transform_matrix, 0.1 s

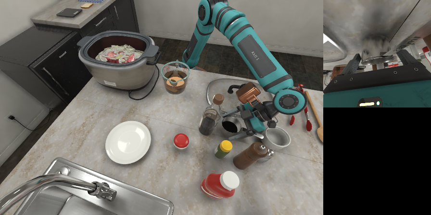R 709 319 32, 22 -63 -74, 94 34 0, 100. Camera 1069 170 611, -53 -23 -82, -32 94 -6
matrix: -0.253 0.941 0.224 0.709 0.696 0.339 -0.633 0.319 -0.672 -0.004 -0.741 0.032; gripper: 0.100

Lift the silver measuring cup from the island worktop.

matrix: -0.252 0.941 0.225 0.709 0.701 0.338 -0.628 0.319 -0.667 0.000 -0.745 0.032; gripper: 0.092
